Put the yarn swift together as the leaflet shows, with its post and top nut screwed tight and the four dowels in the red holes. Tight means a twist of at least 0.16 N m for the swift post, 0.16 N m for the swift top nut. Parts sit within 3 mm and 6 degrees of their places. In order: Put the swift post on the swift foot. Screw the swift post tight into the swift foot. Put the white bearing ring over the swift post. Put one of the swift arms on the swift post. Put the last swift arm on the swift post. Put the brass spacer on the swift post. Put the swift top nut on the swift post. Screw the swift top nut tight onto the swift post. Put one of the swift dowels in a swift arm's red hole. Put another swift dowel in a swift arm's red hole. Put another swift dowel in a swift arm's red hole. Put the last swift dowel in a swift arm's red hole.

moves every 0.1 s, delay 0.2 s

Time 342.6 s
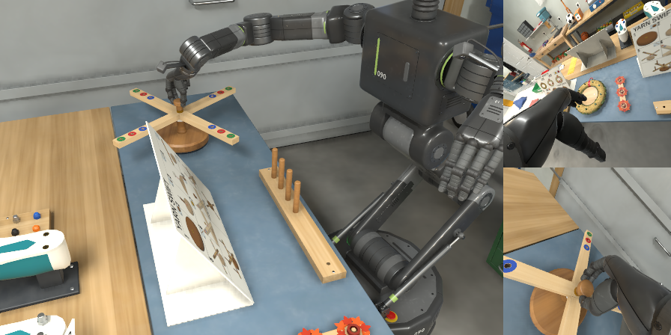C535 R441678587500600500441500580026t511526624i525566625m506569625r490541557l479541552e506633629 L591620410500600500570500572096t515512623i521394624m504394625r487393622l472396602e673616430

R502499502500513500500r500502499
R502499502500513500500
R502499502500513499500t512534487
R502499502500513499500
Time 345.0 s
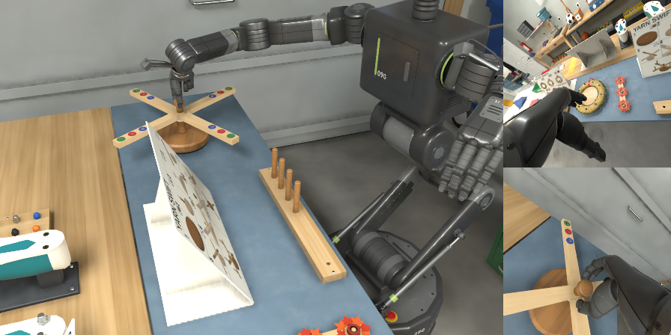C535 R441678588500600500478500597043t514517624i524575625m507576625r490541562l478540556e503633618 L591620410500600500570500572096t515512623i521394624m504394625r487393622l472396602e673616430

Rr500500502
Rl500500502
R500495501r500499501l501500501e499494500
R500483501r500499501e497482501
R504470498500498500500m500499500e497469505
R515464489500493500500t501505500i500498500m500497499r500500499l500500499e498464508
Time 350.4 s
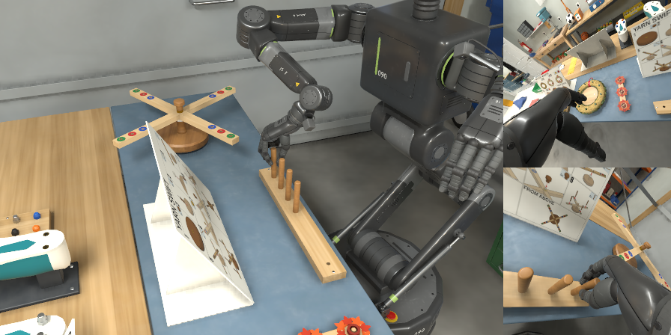C535 R517694529500600500400500507007t515537624i524558626m507560625r490540561l479540555e501617587 L591620410500600500570500572096t515512623i521394624m504394625r487393622l472396602e673615430

R500496501r500501497l500501498
R500489501
R498478501e500484503
R495466502r499501499l500501498e500476508
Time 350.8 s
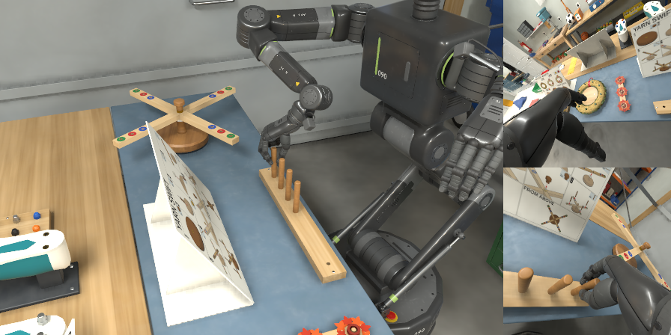C535 R517693529500600500400500507008t515536624i524558626m507560625r490540558l479541553e501617587 L591620410500600500570500572096t515512623i521394624m504394625r487393622l472396602e673615430

R486463504500499500500e500475517
R471466507500498500500e499477531
R457474510500498500500r500502499e500482537
R450480512500498500500
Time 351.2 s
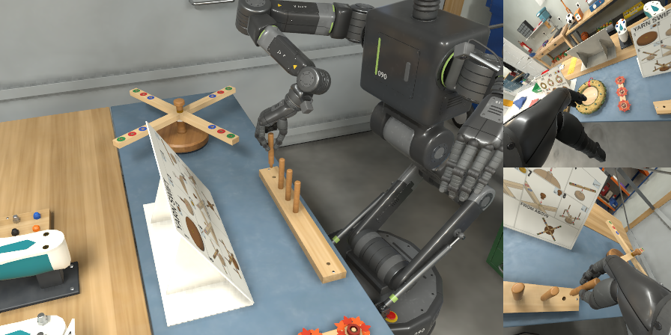C535 R513680530500600500400500506008t515536624i524558626m507560625r490541557l478542551e501609591 L591620410500600500570500572096t515512623i521394624m504394625r487393622l472396602e673615430

R447484512500498500500
R447485512500497500500
R448485512499497501500
R449485512499497501500e504495522
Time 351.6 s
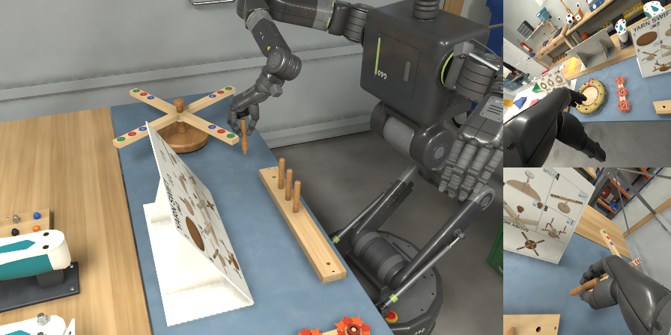C535 R492672534501600500400501503008t515536624i524558626m507560625r490543556l478542551e501604607 L591619410500600500570500572096t515512623i521394624m504394625r487393622l472396602e673615430

R449485512
R448485512500498500500
R448485512500497500500
R448485512500497501500
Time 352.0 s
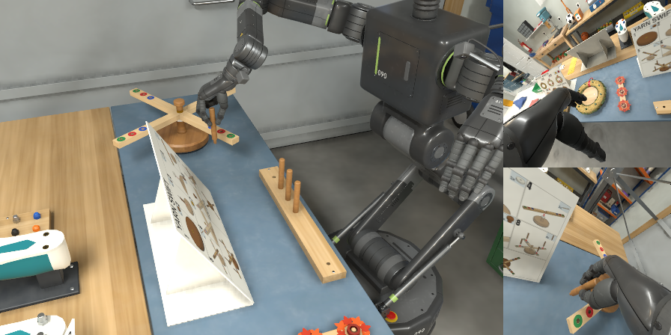C535 R471666539500600500400500500008t515536624i524558626m507560625r490543556l478542551e503602616 L591620410500600500570500572096t515512623i521394624m504394625r487393622l472396602e674615431

R449485513500498501500e501498500
R448485513499498501500e500497497
R449485512499497501500
R449485512500497501500
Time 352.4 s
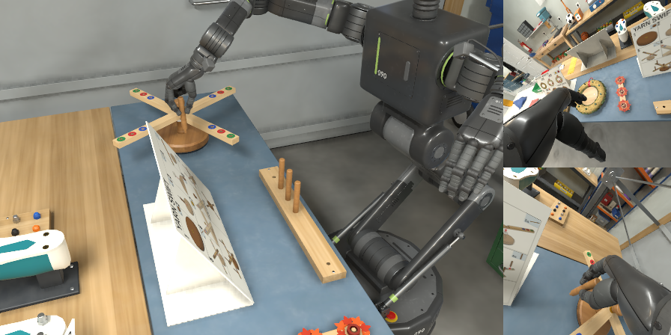C535 R449660544501600500400501496008t515536624i524558626m507560625r490543556l478542551e503602619 L591620410500600500570500572096t515512623i521394624m504394625r487393622l472396602e674615431

R449485511500498501500
R449485511500498501500
R450491511500497500500
R453500510
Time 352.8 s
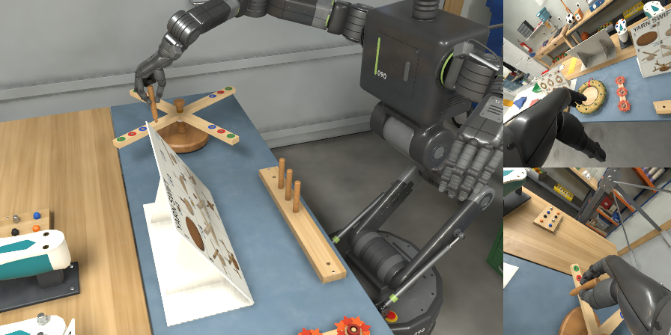C535 R428654548500600500400500492008t515536624i524558626m507560625r490543556l478542551e502603614 L591620410500600500570500572096t515512623i521394624m504394625r487393622l472396602e673615431

R465512508500499501500
R482521504
R496520502
hold
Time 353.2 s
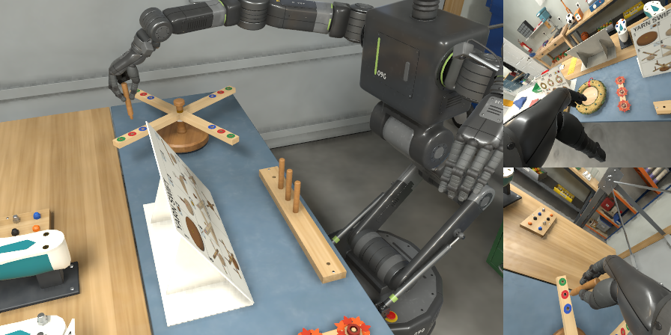C535 R410656552501600500401501489008t515536624i524558626m507560625r490543556l478542551e500608600 L591620410500600500570500572096t515512623i521394624m504394625r487393622l472396602e673615431

R501501501
hold
hold
R501508500499499502500
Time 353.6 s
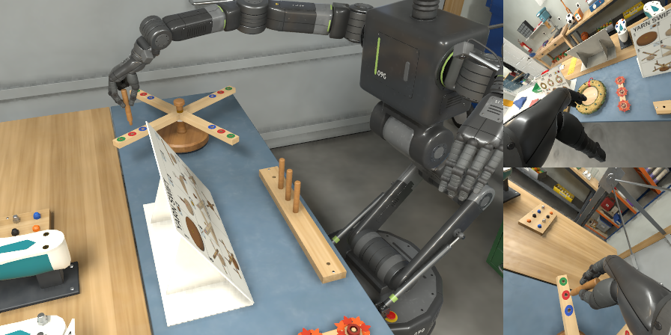C535 R410660552500600500401500489008t515536624i524558626m507560625r490543556l478542551e500611600 L591619410500600500570500572096t515512623i521394624m504394625r487393622l472396602e674615431

R503516500499499504500e499503512
R503518501499500503500
R501512501
R500506502
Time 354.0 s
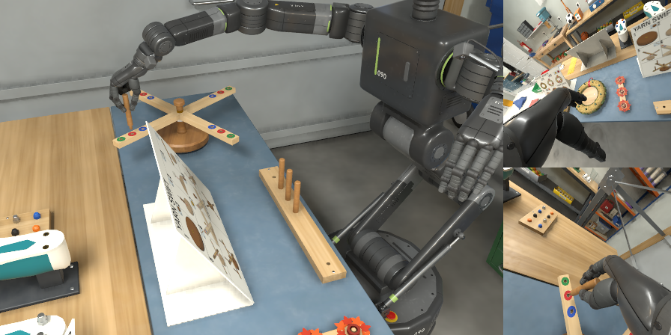C535 R411665552497600499401497489008t515536624i524558626m507560625r490543556l478542551e500612602 L591620410500600500570500572096t515512623i521394624m504394625r487393622l472396602e673615430

hold
R501499501
hold
hold
hold
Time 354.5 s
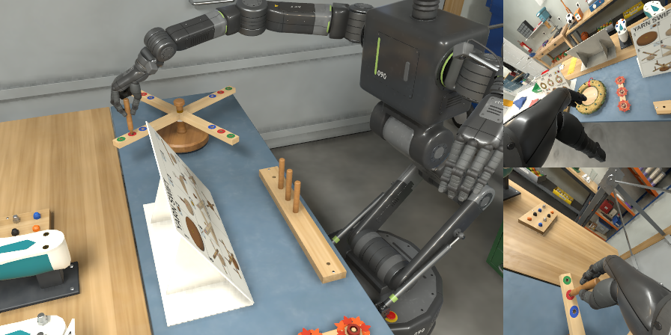C535 R410667552496600499401496489008t515536624i524558626m507560625r490543556l478542551e500613603 L591620410500600500570500572096t515512623i521394624m504394625r487393622l472396602e673615431

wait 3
R501500502
R501502502
R501505502
R500507501
R500508501t502511497
R501508501
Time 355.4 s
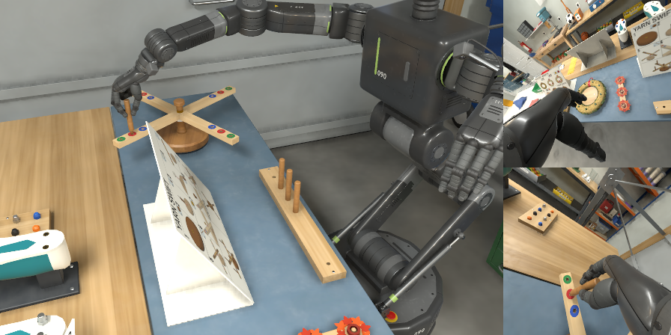C535 R411668552496600499401496489008t515536624i524558626m507560625r490543556l478542551e500614603 L591620410500600500570500572096t515512623i521394624m504394625r487393622l472396602e673615431

R501506501
hold
hold
hold
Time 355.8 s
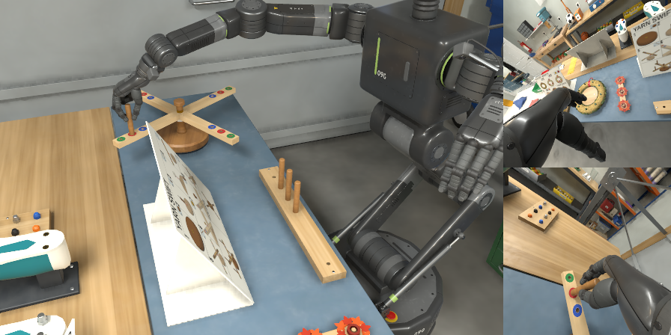C535 R411672552497600499401496489008t516536625i524558626m507560625r490543556l478542551e500615603 L591620410500600500570500572096t515512623i521394624m504394625r487393622l472396602e673615431

Rt501506498i500497499m499497499
Rt500500499i500499500m500499500
Rt500499500i500501500m500501500
Rt500499500i499502500m501502500
Rt500498500i500503500m500503500
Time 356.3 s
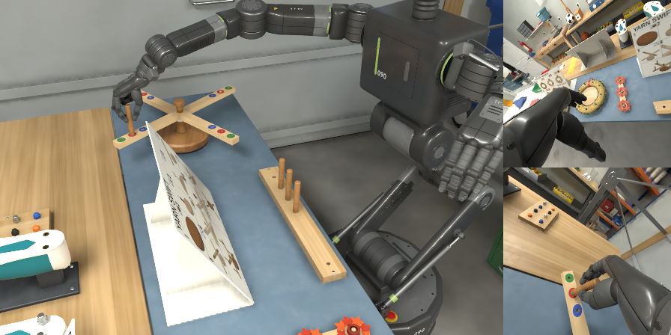C535 R411672552496600499401496489010t515535624i524558626m506560625r490543556l478542551e500616603 L591620410500600500570500572096t515512623i521394624m504394625r487393622l472396602e673615431

Rt500498500i500503500m500503500
Rt500491500i500508500m500508500r500499504l500499503
Rm500506500
Rm500503500r500498507l501498506
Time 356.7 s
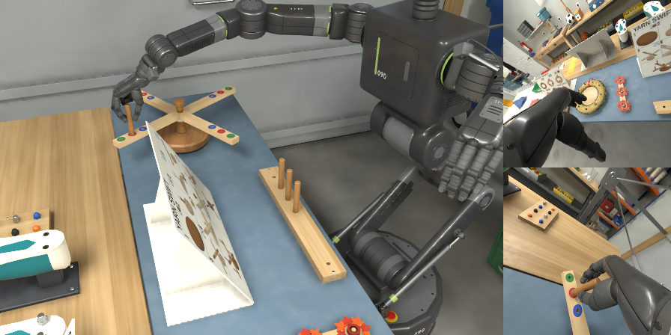C535 R411672552496600499401496489016t515532625i524562626m507564625r490543556l478542551e500616603 L591620410500600500570500572096t515512623i521394624m504394625r487393622l472396602e673615431

Rt500498500r500500504l500499504
Rr500501503l500500503
Rr500500502l500500502
hold
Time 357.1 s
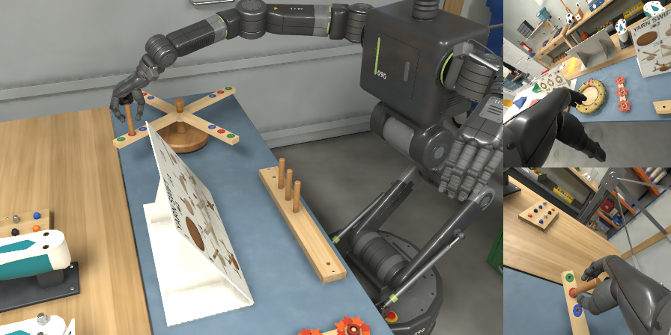C535 R411672552496600499401496489028t515525625i524568626m507569625r490542563l478540557e500616603 L591620410500600500570500572096t515512623i521394624m504394625r487393622l472396602e673615431

hold
R500485501r500499501l501500501
R501471501
R502455501r500499501
R506451500e502476503
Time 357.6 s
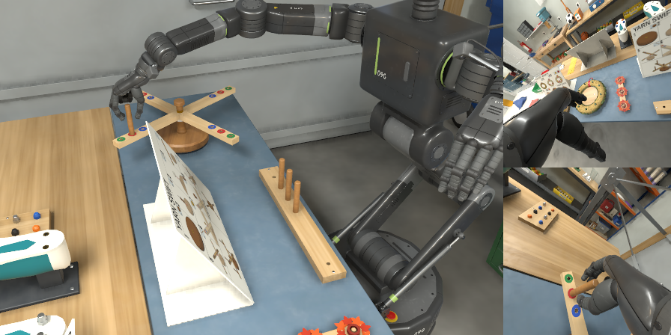C535 R410668552496600499401496489028t515525625i524568626m507569625r490541565l479539559e500615603 L591620410500600500570500572096t515512623i521394624m504394625r487393622l472396602e673615431

R522460494r500500501e503473513
R539478488500501499500
R550494485
R553505484
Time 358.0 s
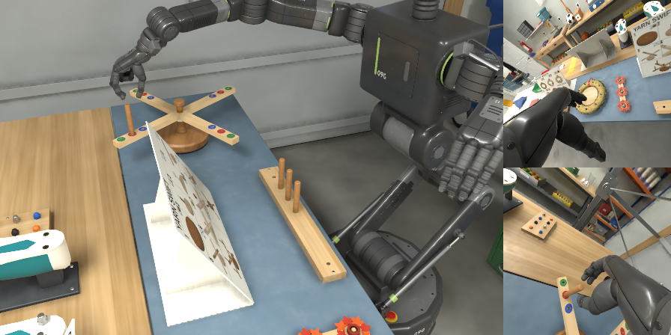C535 R416652550496600499401496489028t515525625i524568626m507569625r490540566l479540559e501605606 L591620410500600500570500572096t515512623i521394624m504394625r487393622l472396602e673615431

R555510484500501499500
R555510483e503495510
R555510483e502495505
R555510483500501498500e501495499
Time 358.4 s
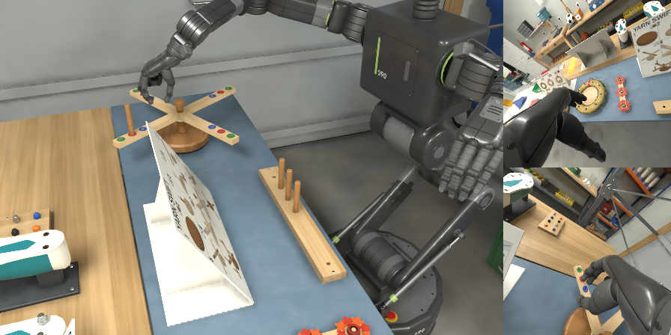C535 R438654543496600499401496491028t515525625i524568626m507569625r490540566l479540559e503601615 L591620410500600500570500572096t515512623i521394624m504394625r487393622l472396602e674615431

R553509484e500496496
R554510483e499497491
R554510483500501499500e499495487
R554511484
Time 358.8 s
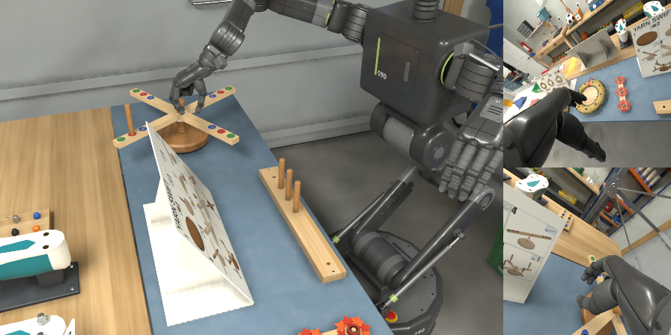C535 R460657536497600499400497492028t515525625i524568626m507569625r490540566l479540559e503599616 L591619410500600500570500572096t515512623i521394624m504394625r487393622l472396602e673615430

R554509484500501498500
R554509483
R553510483
R553509484501501499500e500498464
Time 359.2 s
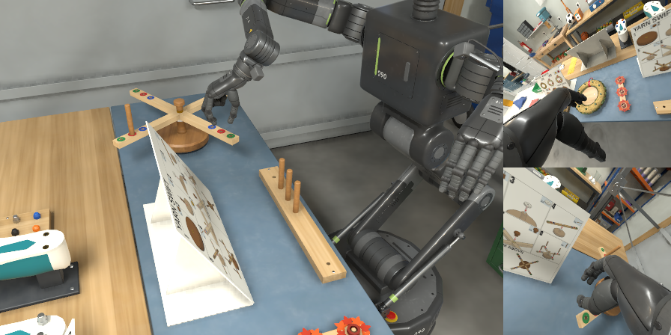C535 R483662529498600499400498493028t515525625i524568626m507569625r490540566l479540559e503598610 L591620410500600500570500572096t515512623i521394624m504394625r487393622l472396602e673615430

R554509484e501497462
R553510484500501499500e503500459
R551513484e504504456
R548517486500501499500
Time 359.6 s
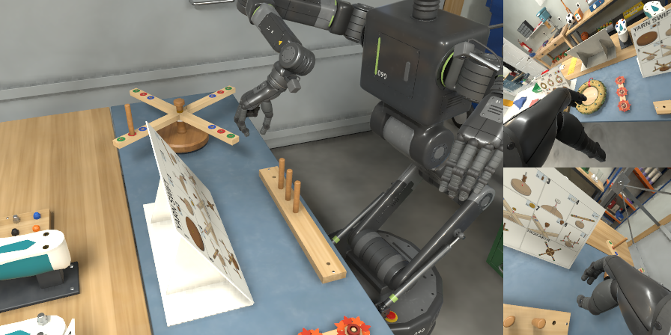C535 R505666521499600500400499494028t515525625i524568626m507569625r490540566l479540559e502597596 L591620410500600500570500572096t515512623i521394624m504394625r487393622l472396602e673615430

R532521491
R515523496
R504516500500500499500
hold
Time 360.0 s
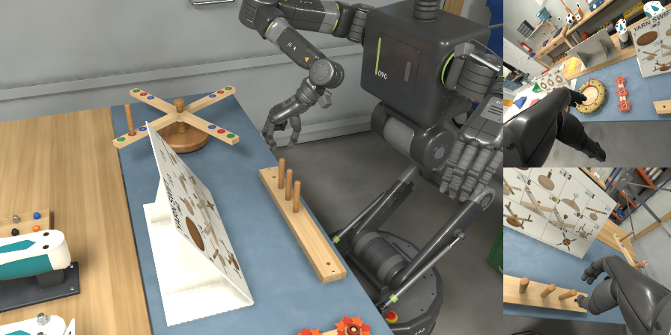C535 R522674516499600500400499496028t515525625i524568626m507569625r490540566l479540559e504601580 L591620410500600500570500572096t515512623i521394624m504394625r487393622l472396602e673615430

hold
hold
hold
hold
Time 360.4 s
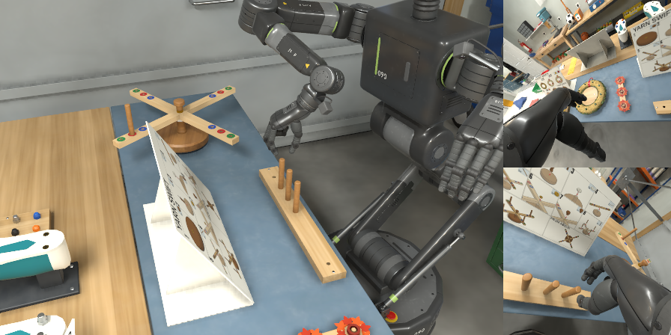C535 R522677516500600500400500496028t515525625i524568626m507569625r490540566l479540559e504604578 L591619410500600500570500572096t515512623i521394624m504394625r487393622l472396602e673615430

hold
R499500501
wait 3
R499512501
R499525501
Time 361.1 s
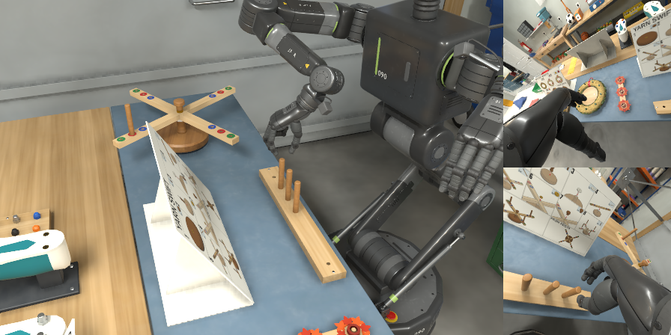C535 R522677516500600500400500495028t515525625i524568626m507569625r490540566l479540559e504604578 L591620410500600500570500572096t515512623i521394624m504394625r487393622l472396602e673615430

R499533501e500518492
R499531501
R500526501
R500520501
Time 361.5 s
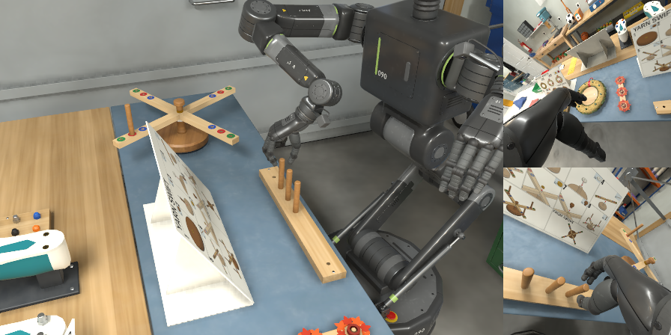C535 R521687516500600500400500495028t515525625i524568626m507569625r490540566l479540559e504609577 L591619410500600500570500572096t515512623i521394624m504394625r487393622l472396602e673615430

R500511501
hold
hold
Rt500504500i500496500m500497500
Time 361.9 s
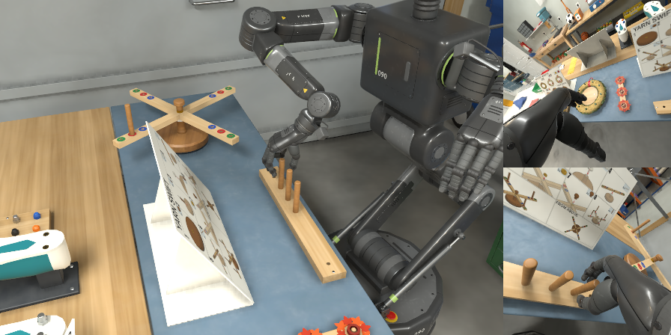C535 R521694516500600500400500495028t515525625i524568626m507569625r490540566l479540559e504614575 L591620410500600500570500572096t515512623i521394624m504394625r487393622l472396602e673615430

Rt500506500i500494500m500495500
Rt500506500i500494500m500495500
Rt500505500i500493500m500495500
Rt500505500i500494500m500495500
Rt500505500i500493500m500494500
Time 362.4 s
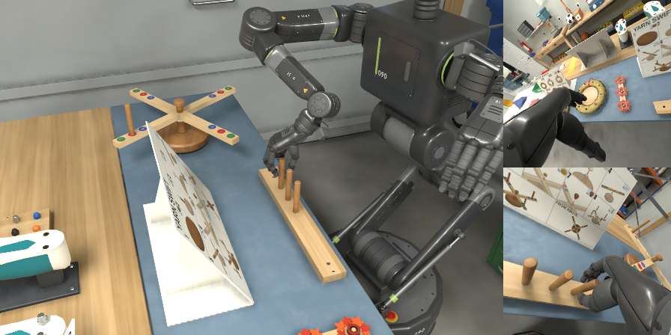C535 R522694516500600500400500495018t515530625i524563626m507564625r490540566l479540559e504615575 L591620410500600500570500572096t515512623i521394624m504394625r487393622l472396602e673615430

Rt500505500i500493500m500494500
Rt500503499i499497499m500499499
Rt500508497i499497498m499498498r500500499l500500499
Rt501513495i499496497m499496497r500500497l500500497
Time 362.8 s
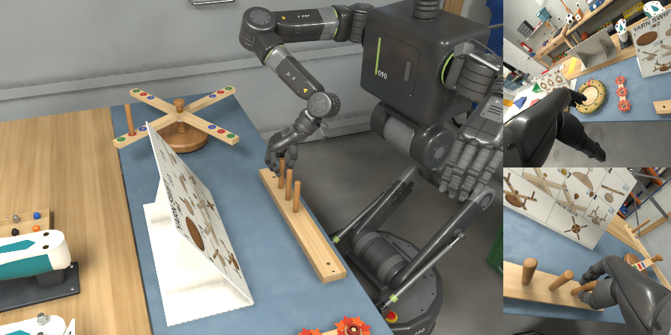C535 R522694516500600500400500495009t515533625i524556627m507559626r490540566l479540559e504615575 L591620410500600500570500572096t515512623i521394624m504394625r487393622l472396602e673615430

Rt501513496i499495498m500495498
Rm500494497r500500497
Rt501510497r500500497l501501498
Rr500500497l501501498
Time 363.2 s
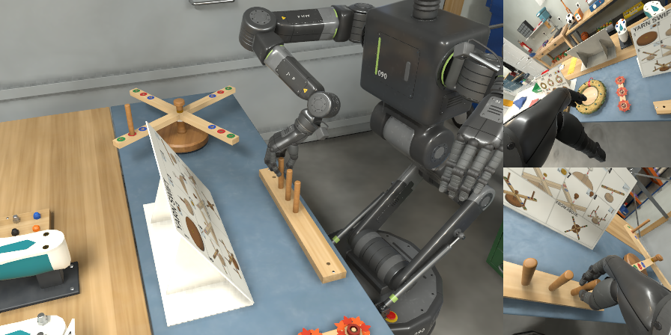C535 R522694516500600500400500495007t515536624i524556625m506560625r490540564l479540557e504615575 L591620410500600500570500572096t515512623i521394624m504394625r487393622l472396602e673615430

Rr500500497l500501498
hold
R500495501r500501497l500500498
R500487501
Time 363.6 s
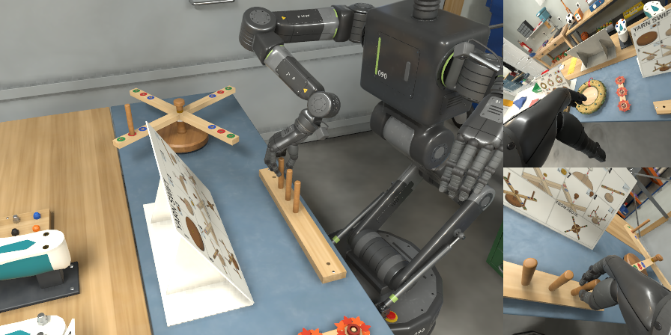C535 R522694516500600500400500495007t515536624i524556626m506560625r490540560l479541554e504615575 L591620410500600500570500572096t515512623i521394624m504394625r487393622l472396602e673615430

R499475500l500501498
R499462500r499501498e501474505
R497451502e502467509
R494446505e501465517
